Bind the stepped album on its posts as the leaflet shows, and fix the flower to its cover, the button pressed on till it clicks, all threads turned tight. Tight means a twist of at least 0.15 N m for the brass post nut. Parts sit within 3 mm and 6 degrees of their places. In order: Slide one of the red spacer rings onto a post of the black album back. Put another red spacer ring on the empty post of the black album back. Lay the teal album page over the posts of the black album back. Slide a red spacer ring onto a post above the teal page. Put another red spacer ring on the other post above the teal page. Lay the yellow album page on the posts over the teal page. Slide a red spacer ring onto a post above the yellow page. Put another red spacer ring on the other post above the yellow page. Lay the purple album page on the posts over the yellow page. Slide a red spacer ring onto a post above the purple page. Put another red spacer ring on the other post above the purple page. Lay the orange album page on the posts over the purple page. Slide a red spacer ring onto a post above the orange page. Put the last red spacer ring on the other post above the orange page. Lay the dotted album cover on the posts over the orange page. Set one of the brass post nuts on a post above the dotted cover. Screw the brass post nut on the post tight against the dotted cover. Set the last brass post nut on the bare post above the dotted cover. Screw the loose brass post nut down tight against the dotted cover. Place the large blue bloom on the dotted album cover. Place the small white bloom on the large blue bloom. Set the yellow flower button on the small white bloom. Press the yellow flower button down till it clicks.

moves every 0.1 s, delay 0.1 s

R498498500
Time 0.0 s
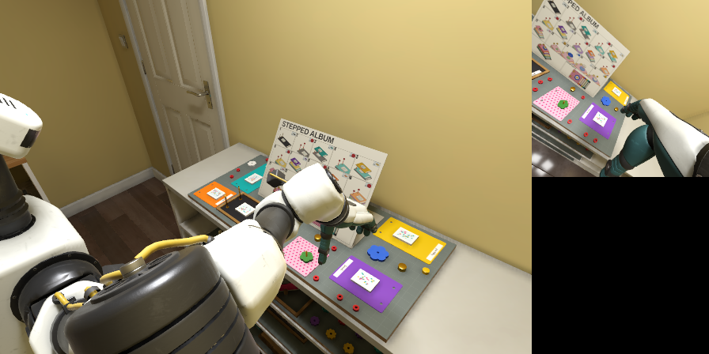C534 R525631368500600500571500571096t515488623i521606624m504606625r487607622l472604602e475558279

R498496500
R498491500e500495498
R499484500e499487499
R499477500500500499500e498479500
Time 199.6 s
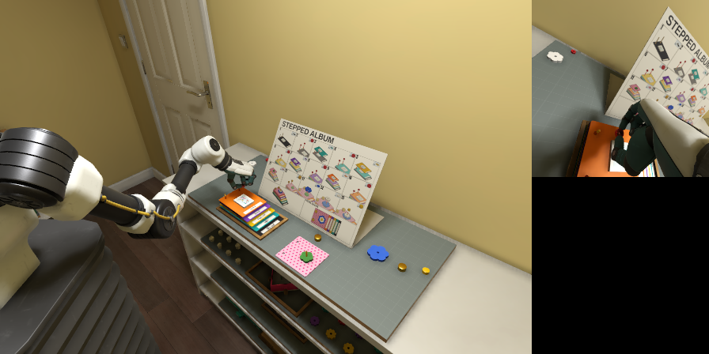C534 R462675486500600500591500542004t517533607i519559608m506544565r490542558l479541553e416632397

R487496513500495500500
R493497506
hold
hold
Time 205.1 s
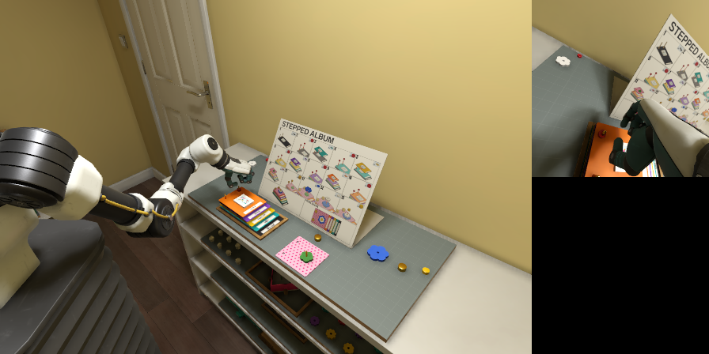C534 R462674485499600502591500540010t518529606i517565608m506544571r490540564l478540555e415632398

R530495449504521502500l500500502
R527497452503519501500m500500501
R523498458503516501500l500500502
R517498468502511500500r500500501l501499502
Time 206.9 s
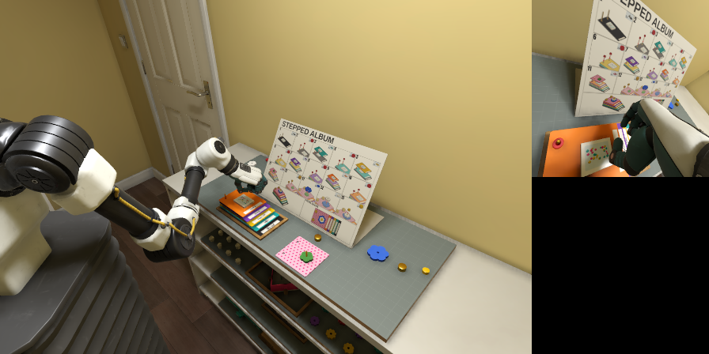C534 R471672475499599510599500512010t518529607i517565608m506543574r490540566l479539559e428640391

B544499547
B547499550
B548499551
B548499552
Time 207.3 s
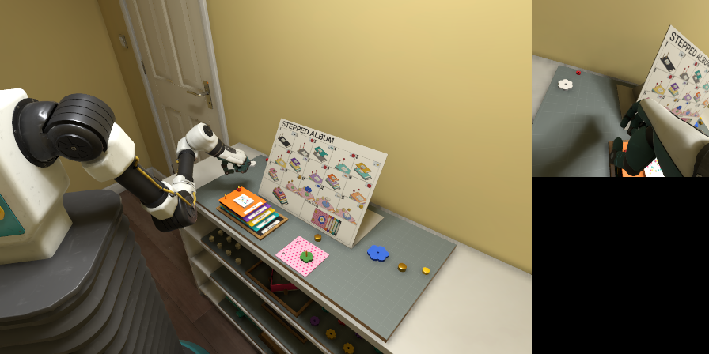C534 R452672512497599510596500528010t518529607i517565608m506543574r490540566l479539559e422640426

B547499552
B545499549
B543499546
B539499542
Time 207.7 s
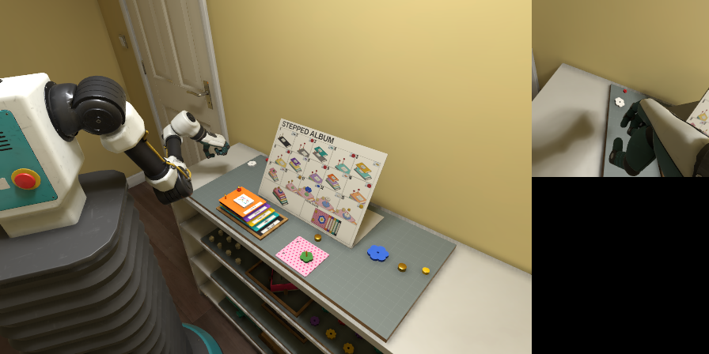C534 R428672545496600509591500542010t518529607i517565608m506543574r490540566l479539559e412640454

B534499537
B528499531
B522499523
B515499516
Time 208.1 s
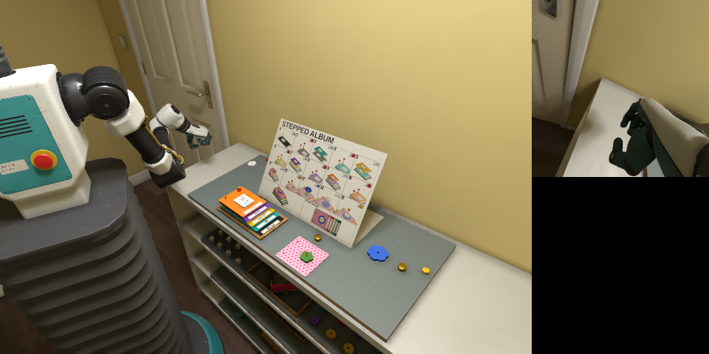C534 R410672564495600508586500551010t518529607i517565608m506543574r490540566l479539559e405640468

B508499509
hold
hold
hold
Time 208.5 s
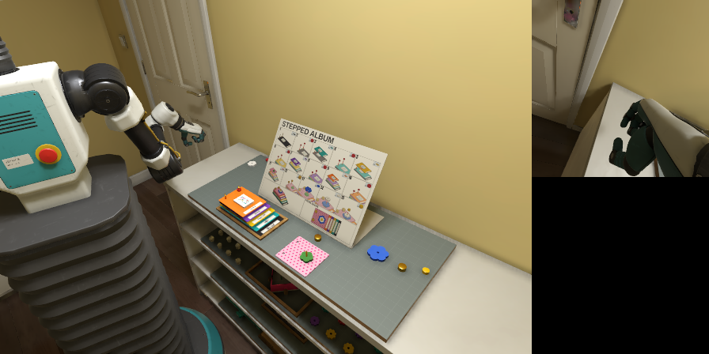C534 R405672569495600508585500553010t518529607i517565608m506543574r490540566l479539559e402640474

hold
hold
hold
hold
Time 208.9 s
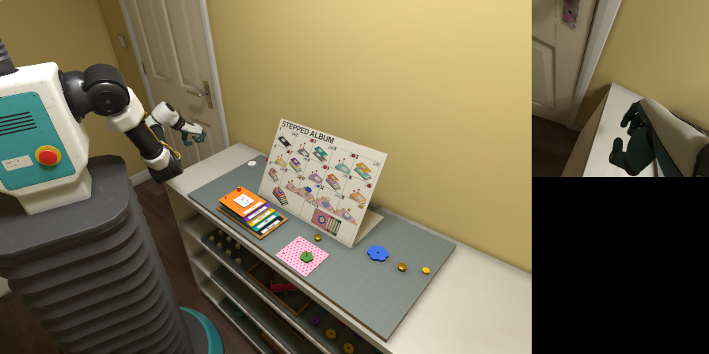C534 R405672569495600508585500553010t518529607i517565608m506543574r490540566l479539559e402640474

hold
hold
R507500498500501500500t500498500i500501500
R516502497501503500500
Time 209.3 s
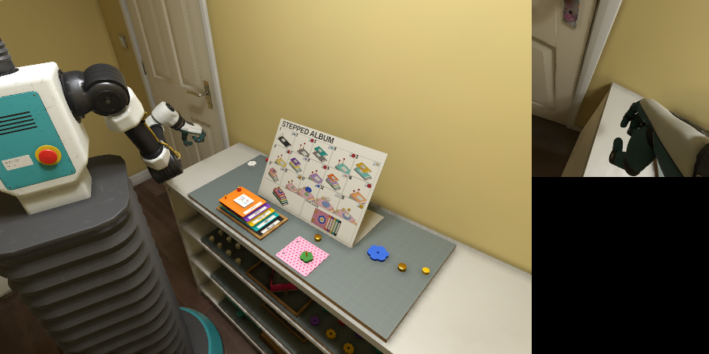C534 R405672569494599508585500553010t518529607i517565608m506543574r490540566l479539559e403640474

R529505495502507501500t499499500
R539507493502511501500
R551509492503516501500
R559511491504520502500
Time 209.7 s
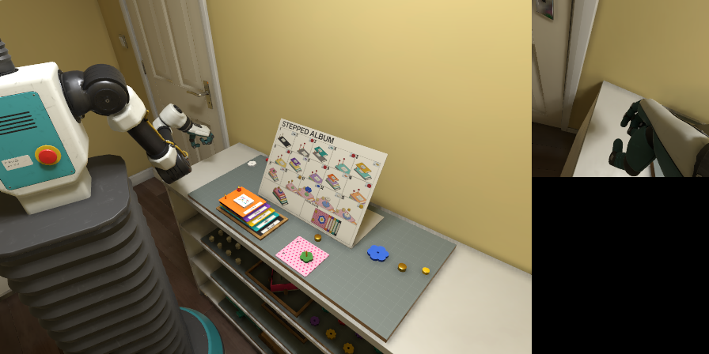C534 R416674567494599511589500545012t517528607i517566608m506543574r490540566l479539559e411639472

R563512490504522502500
R564513490505524501500
R563512490505525500500
R562512490505524500500
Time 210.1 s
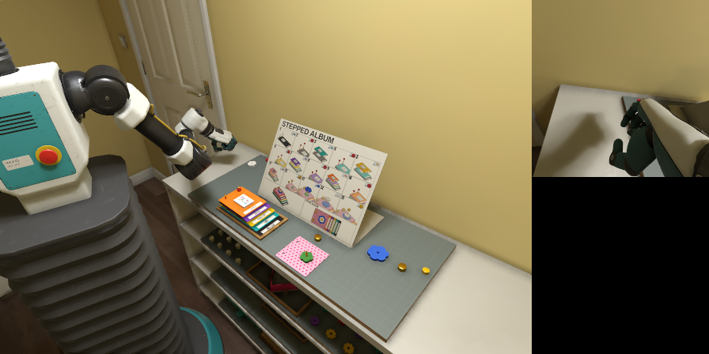C534 R445681562497598519599500511012t517528607i517566608m506543574r490540566l479539559e432633469

R560511491505522499500
R557511491504520499500
R547509492503515499500
R539507494502511499500
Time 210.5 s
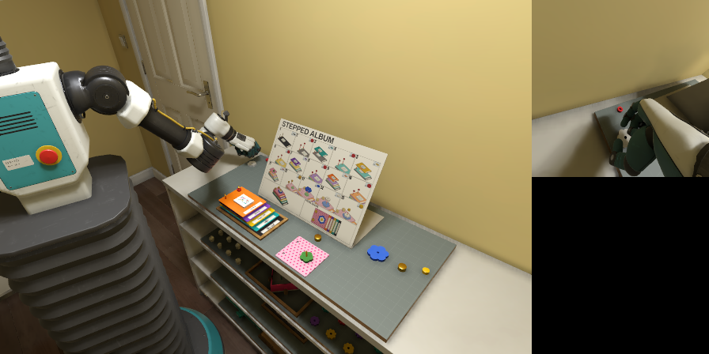C534 R467686559504597525599500484012t517528607i517566608m506543574r490540566l479539559e439628470

R527504495502507499500
R518502497501505500500
R509500498
hold
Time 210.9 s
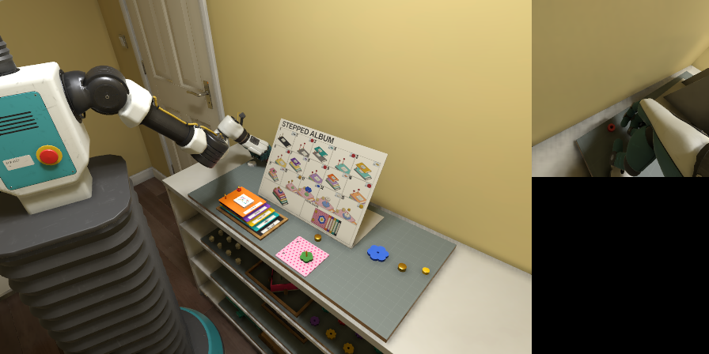C534 R481689556508596526596500471012t517528607i517566608m506543574r490540566l479539559e441625472

hold
hold
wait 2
R498499500
hold
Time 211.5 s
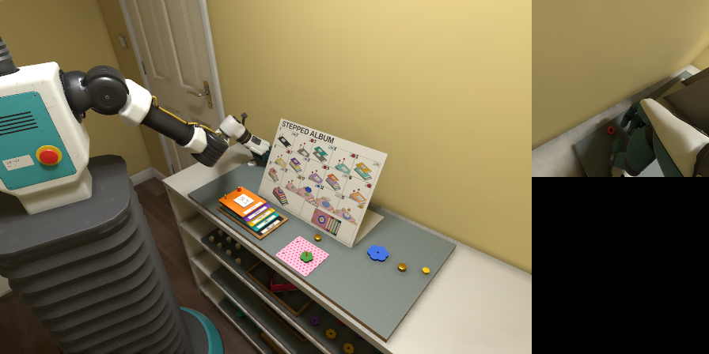C534 R481689556508596526596500471012t517528607i517566608m506543574r490540566l479539559e441625472

R498498499
hold
hold
hold
R503500504
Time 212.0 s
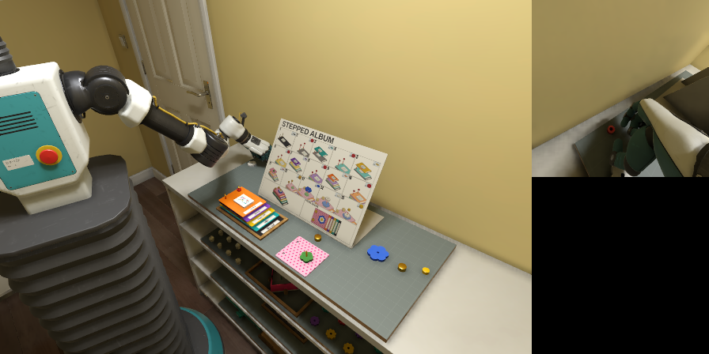C534 R481689556508596526596500471012t517528607i517566608m506543574r490540566l479539559e441625472

R507502507
R507505508500500499500
R506507507
R503508504
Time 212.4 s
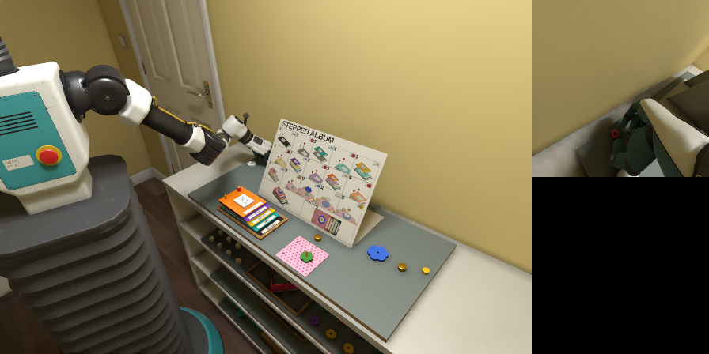C534 R483690559508596526596500471012t517528607i517566608m506543574r490540566l479539559e439625475

R501508500
R500506499
R499504498
hold
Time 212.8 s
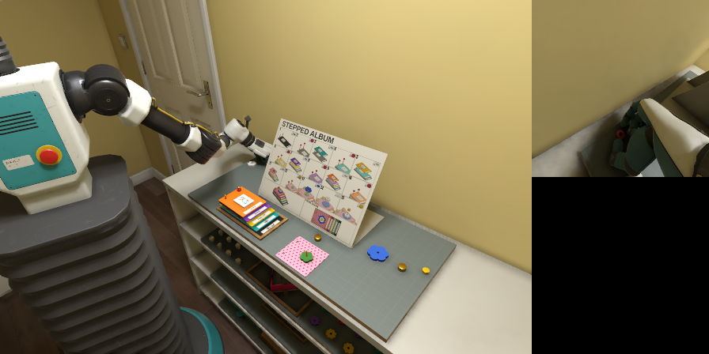C534 R485695560508596526596500471012t517528607i517566608m506543574r490540566l479539559e435626479

R499500499
Rt500499500
hold
hold
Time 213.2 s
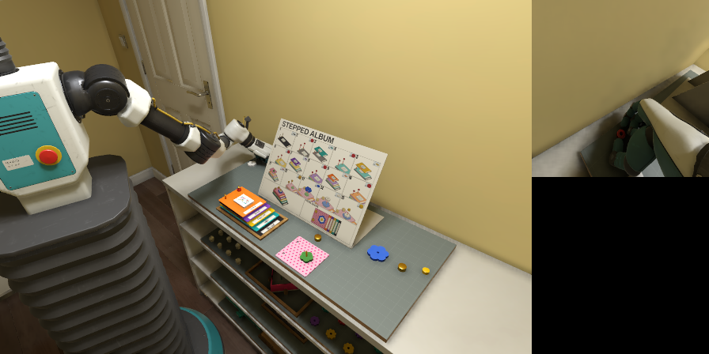C534 R485695560508596526596500471012t517528606i518566608m506543574r490540566l479539559e434626479

Rt500504501i500495500
hold
hold
Rt501503500i501495500
Rt501503500i501495500
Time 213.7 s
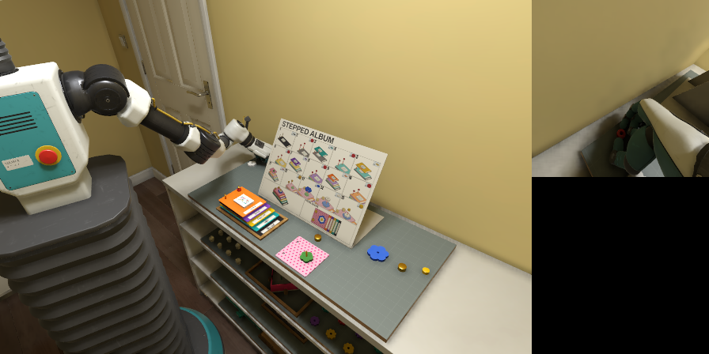C534 R484695560508596526596500471008t517530607i518562608m506543574r490540566l479539559e434626479

Rt500499500i500495500
Rt500499500i500499500
Rt500502499i500498499m500500499r500500499l500500499
Rt500504499i500498498m500500497r500500497l500500497
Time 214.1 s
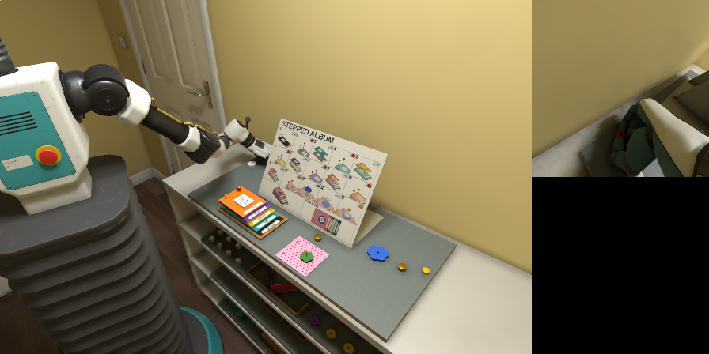C534 R484695560508596526596500471006t517530606i518558608m506543574r490540566l479539559e434626479

Rt500505499
Ri500497499m500500497r500500497l500500497
Rm500500497r500500497l500500498
Rt500502499m500500497l500501498
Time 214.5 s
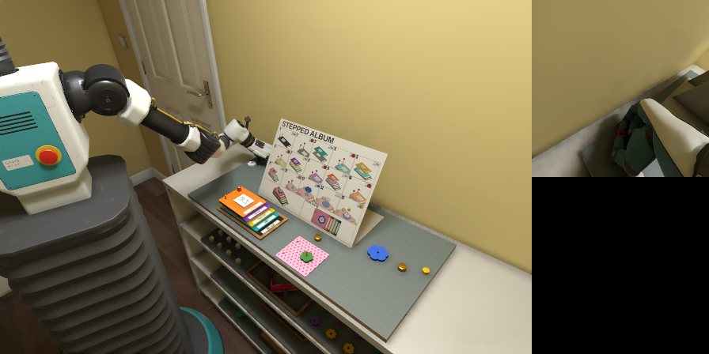C534 R484695560508596526596500471003t518532606i518558608m506543571r490540563l479540556e434626479

Ri501496498m500500497r500500497l500501498
hold
R499498498m500501498r499501498l500501498
R499492498
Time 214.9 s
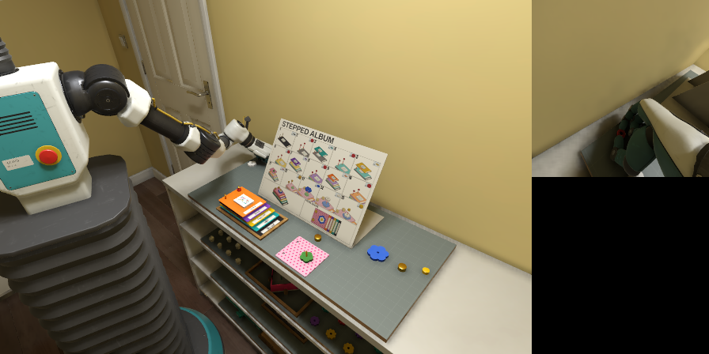C534 R484695560508596526596499471003t518533606i518558608m506544567r491540560l479541554e434626479

R498485499t499501499
R490479501501497500500t499500499i500497498l500499501
R479478501500493500500m500500501r500500501
R464480503500489500500
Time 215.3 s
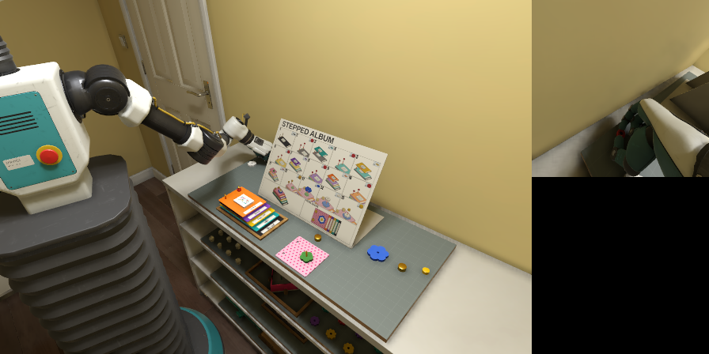C534 R483691560508596527596500473004t517533606i518559608m506544566r490541559l478541553e438626476

R452483505500485500500t500501500l501500501
R443487507500480500500
R439488508500477500500
R437491508500475500500t500502499i501496499
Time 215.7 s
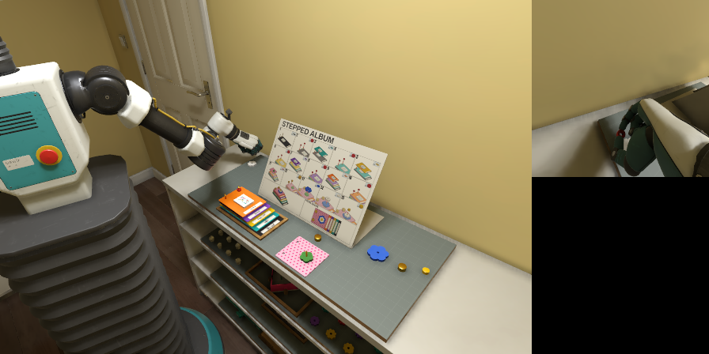C534 R462683564501596528600499498004t517532607i518559608m506544567r490541560l479540554e437630469

R436491509500473501500t500501499
R437492508500472501500
R436492509500472500500
R436493509500472500500i500497498
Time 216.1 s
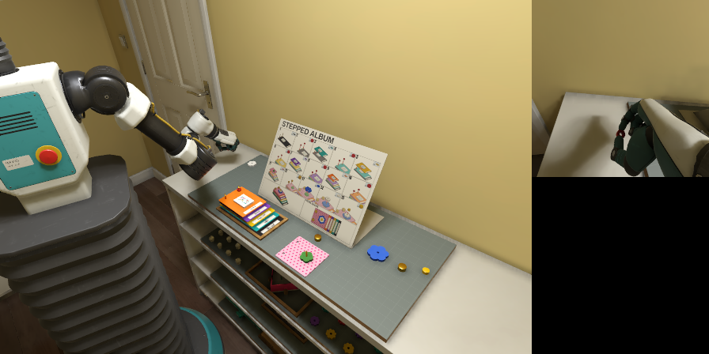C534 R438681567492596526595500531004t517532606i519558608m506544567r490541560l479540554e431634466

R436493509500472500500m500499501
R437493508500473501500
R437492508501474501500
R441492508501478500500
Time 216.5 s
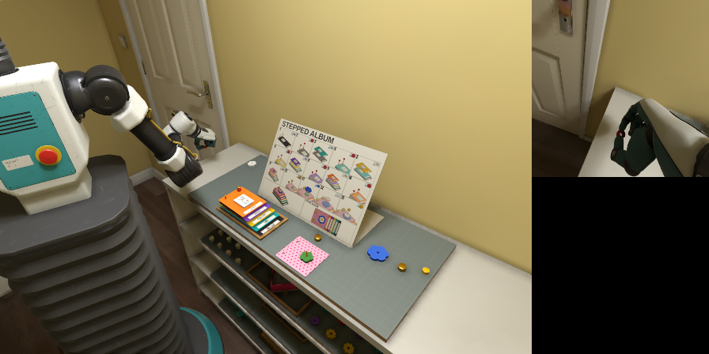C534 R412678572482596521576500565003t517532606i518558608m506544568r490541560l479540554e418640466

R444493507500481500500
R452493506500485500500
R461494505500489501500
R473495503500493501500
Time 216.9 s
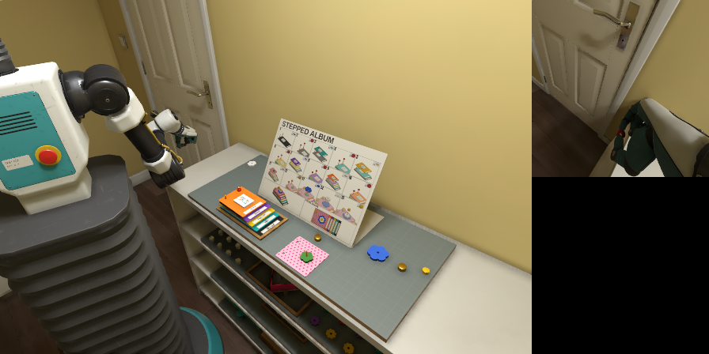C534 R389676576477596515554499584003t517532606i518558608m506543568r490541560l479540554e403642470

R481496502500495500500
R491497500
R496498499
hold
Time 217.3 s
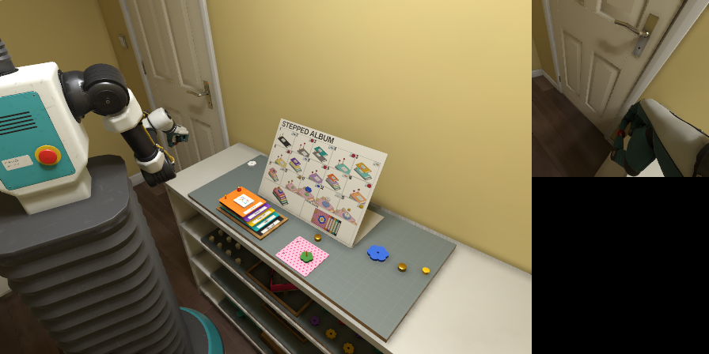C534 R380675578476596513548500588003t517532606i518558608m506543568r490541560l479540554e397642471

hold
R500498499
hold
hold
R500498499
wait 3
R500498499 B498500499
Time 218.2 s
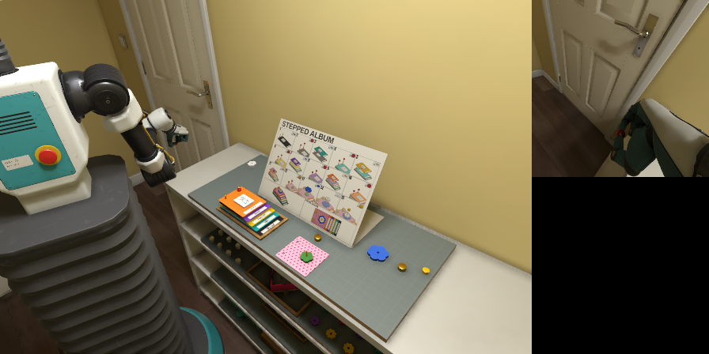C534 R380674578476596513548500588003t517532606i518558608m506543568r490541560l479540554e397642471

B492498494
R500498498 B482497487
B472495480
B464494474
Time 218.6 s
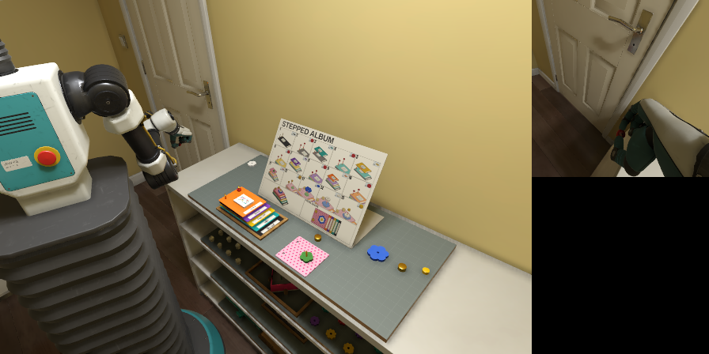C534 R387675574477596514550500587003t517532606i518558608m506543568r490541560l479540554e400642467

B456493469
B449492464
B443491459
B439491456
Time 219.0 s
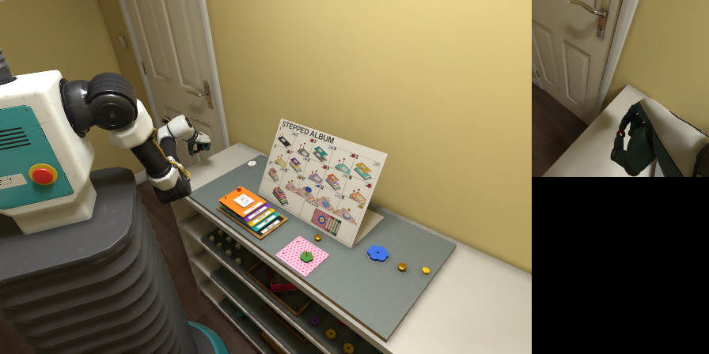C534 R417675548478596517560500580003t517532606i518558608m506543568r490541560l479540554e419642439

B435491454
B432490452
B431490451
B432491451
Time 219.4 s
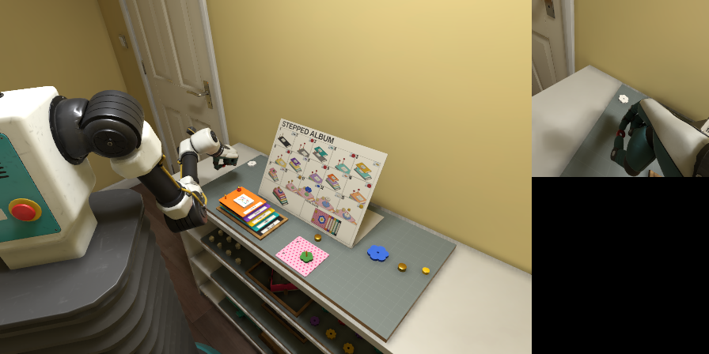C534 R445674517480596519569500572003t517532606i518558608m506543568r490541560l479540554e432642414

B434491452
B437491455
B442491458
B447492462
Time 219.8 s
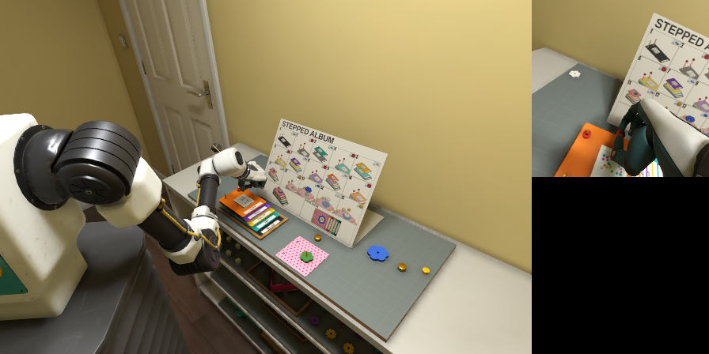C534 R472674478483596522579500562003t517532606i518558608m506543568r490541560l479540554e444642378

B453493467
B460494472
B469495477
B479496484
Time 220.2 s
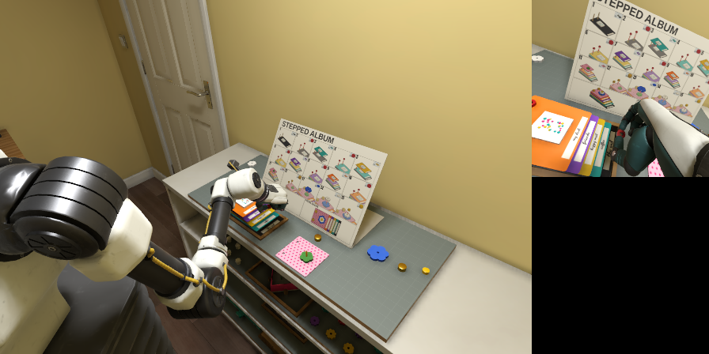C534 R487674449485596524584500554003t517532606i518558608m506543568r490541560l479540554e450642351

B488497491
hold
hold
hold
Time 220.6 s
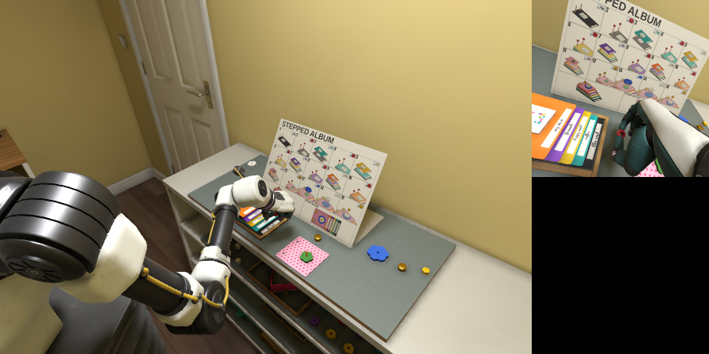C534 R491674443486596524585500552003t517532606i518558608m506543568r490541560l479540554e452642343

hold
hold
R494497502500498500500
R487498508500496500500
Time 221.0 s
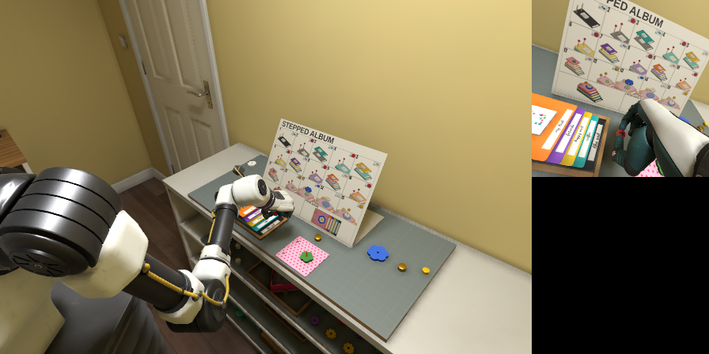C534 R491674443486596524585500552003t517532606i518558608m506543568r490541560l479540554e452642343

R478498517500493500500
R471499522500489500500
R462498530500483500500
R456499534500478500500
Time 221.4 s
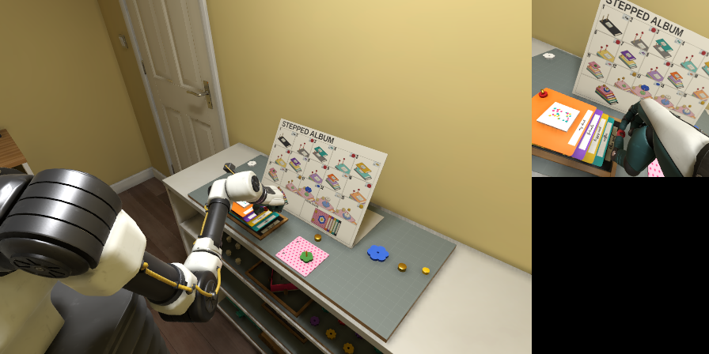C534 R479675453482596520575500566003t517532606i518558608m506543568r490541560l479540554e445640351

R452498536501475500500
R452498536501474500500
R454497535501476500500
R457497533500479500500i501496498
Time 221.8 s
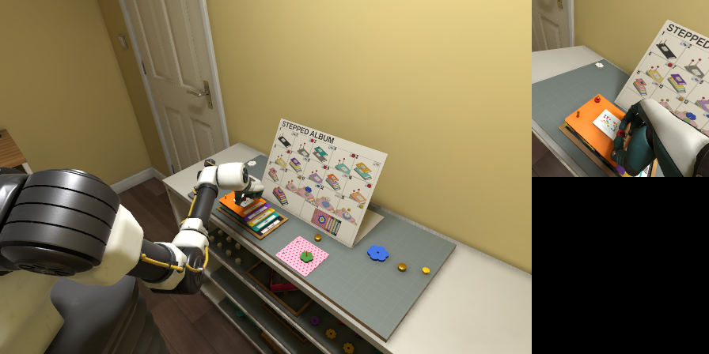C534 R462675467477596514551500586003t517532606i518558608m506543568r490541560l479540554e440636360

R464498527500484500500t500502499m500501499
R471498521501488500500i501495498r500501499l500500499
R479498514501492500500m500501498
R485497509500495500500t500501499i501496498
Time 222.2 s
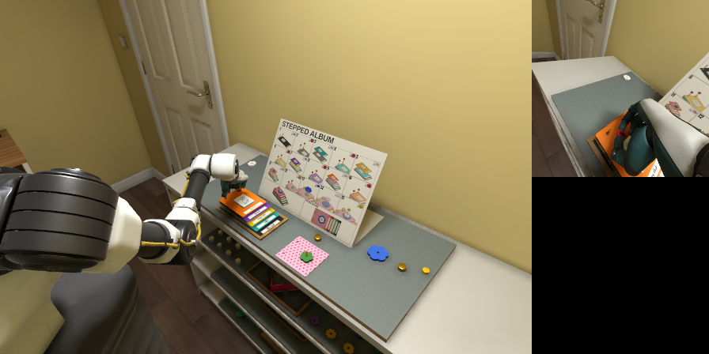C534 R448674479474596509530500595004t517533607i519558608m506545567r490542559l478541554e435626374

R492498504m500499500
R496498501t499500499i500497498r500500501l501500501
Rm500499501
Rm500500501r500499501
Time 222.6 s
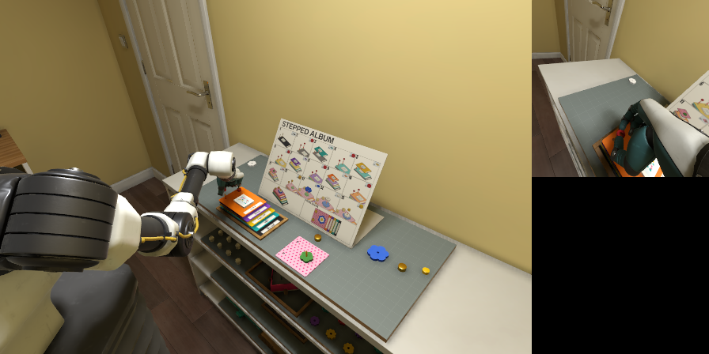C534 R446674480474596508528500596004t517532606i518558608m506544567r490542560l479540554e434625375

hold
R499499499
R499502500
R499503501
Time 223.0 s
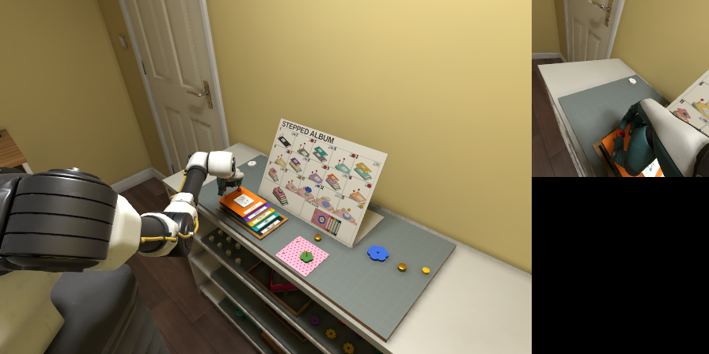C534 R446675480474596508528500596004t517532606i518558608m506544567r490541560l479540554e434624375

R499503501
R498503500
R498504500
R498504500
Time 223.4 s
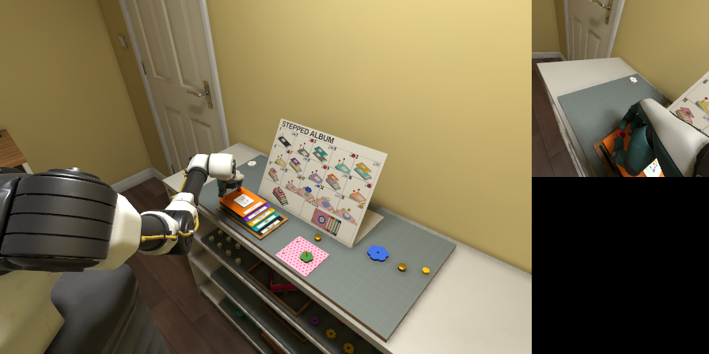C534 R446677481474596508528500596004t517532606i518558608m506544567r490541560l479540554e434624376

R499503500
R499504499
R499503499
R499504499
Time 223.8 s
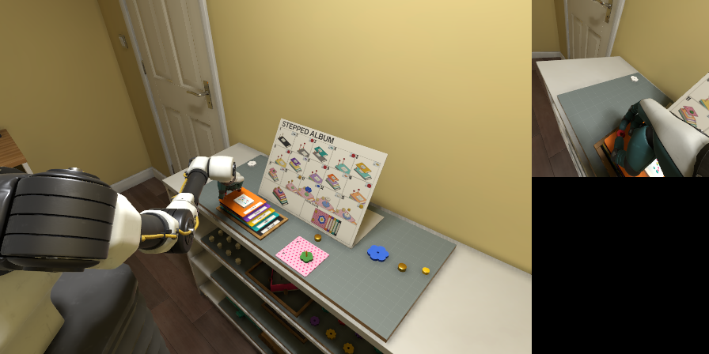C534 R446679481474596508528500596004t517532606i518558608m506544567r490541560l479540554e434623376

R499504499
R499504499
R499503499
R499504499
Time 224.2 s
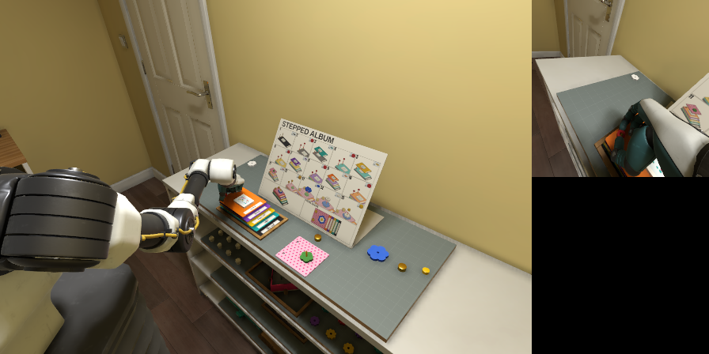C534 R446682481474596508528500596004t517532606i518558608m506544567r490541560l479540554e434623377

R499504499
R499504499
R499503499
R499502499
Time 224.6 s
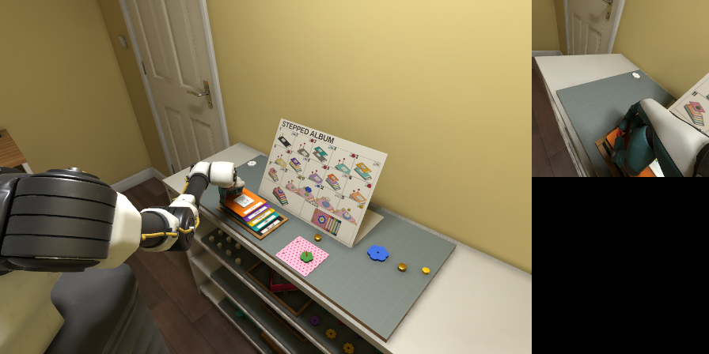C534 R446684481474596508528500596004t517532606i518558608m506544567r490541560l479540554e434623377

hold
R499498499
hold
hold
hold
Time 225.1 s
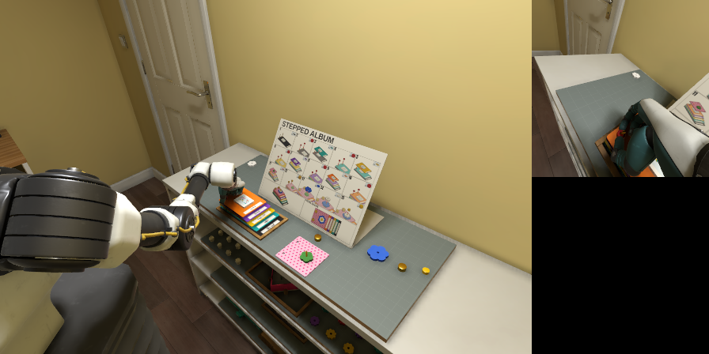C534 R446684481474596508528500596004t517532606i518558608m506544567r490541560l479540554e435622377

Rt501501500
hold
hold
Ri500499500
R499498500t499499500i500501500
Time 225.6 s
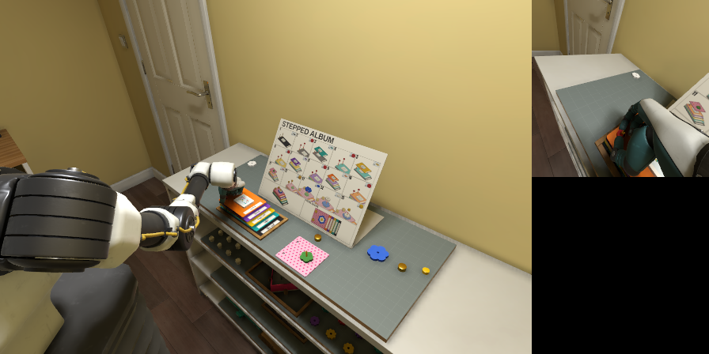C534 R446684481474596508528500596004t518532606i518558608m506544567r490541560l479540554e435622377

Rt499496500i500503500
Rt499495501i499504499
R499498499
Rt500498500i500502500
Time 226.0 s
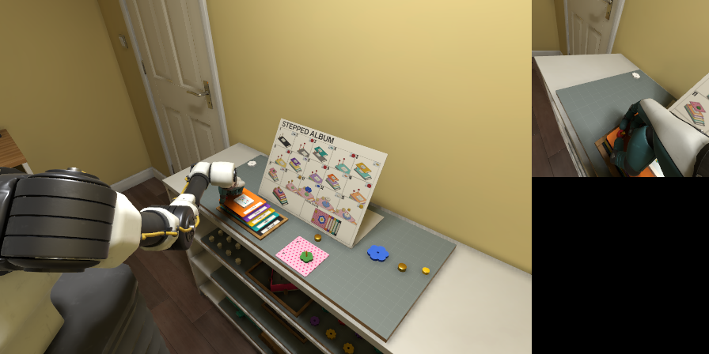C534 R446684482474596508528500596009t517528607i518562607m506544568r490541560l479540554e435622378

Rt500499499
hold
Ri500501500
Rt500502500i499502500m500500503r500500502l500500502
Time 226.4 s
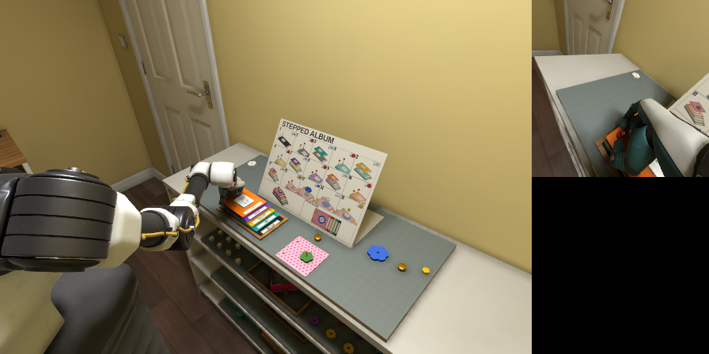C534 R446684481474596508528500596011t517527606i518563608m506544568r490541560l479540554e435622377

R499495499m500500505r500499503l500498503
R499488499t501501500m500500505r500498503
R500484498r500499503l500499503
R503483495m500500502
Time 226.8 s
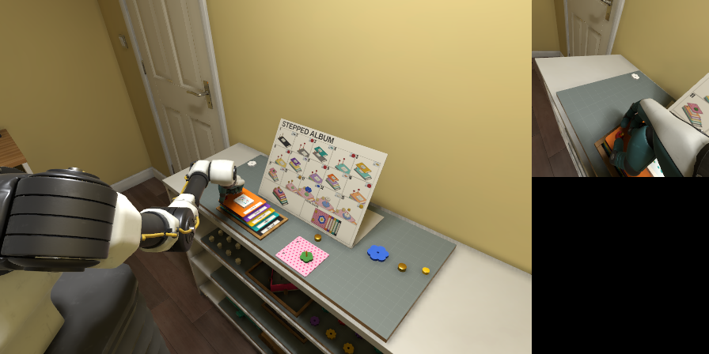C534 R446681481474596508529500596010t517529606i517565608m506544573r490540564l479538557e434623377

R510487489
R519492481500500499500r500500501
R527497472500500497500
R535499465499500496500
